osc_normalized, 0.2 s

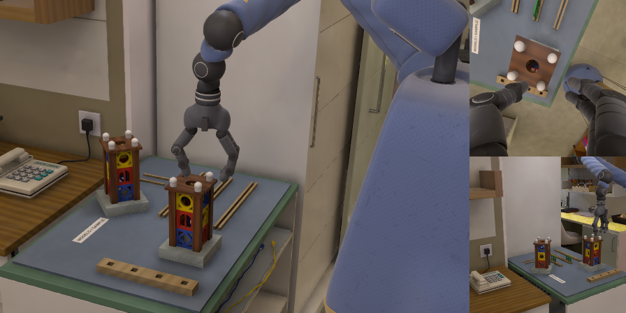R 605 -28 263, 1 1 -100, -86 -52 -1, 71, tips 0 -47 176, 15 46 177, -15 46 177. Base. Camera -287 1128 930, 53 -75 -39, -81 -58 4

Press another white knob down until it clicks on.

[-0.145, -0.040, -0.010, 0.000, 0.000, 0.000, 0.07, 0.000, 0.000, 0.000, 0.000, 0.000, 0.000, 0.000, 0.000, 0.000, 0.000, 0.000, 0.000]
